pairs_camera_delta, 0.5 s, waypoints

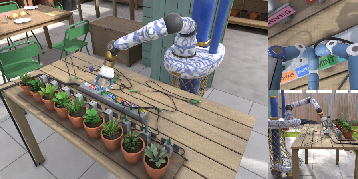R -184 9 1122, -31 92 24, 1 -25 97, 1, tips 0 -4 133, 12 5 132, -7 5 133. Base. Camera 736, -1 -81 -58

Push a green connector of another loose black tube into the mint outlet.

position x=+5 y=+8 z=+10 rotation rx=+19.5 ry=+8.6 rz=-15.9 grip=-1 thumb thumb_x=+0 thumb_y=+4 thumb_z=-2 index index_x=-4 index_y=-1 index_z=-2 middle middle_x=+2 middle_y=-2 middle_z=-2 | base forward=+0 left=+0 turn_left=+0.0
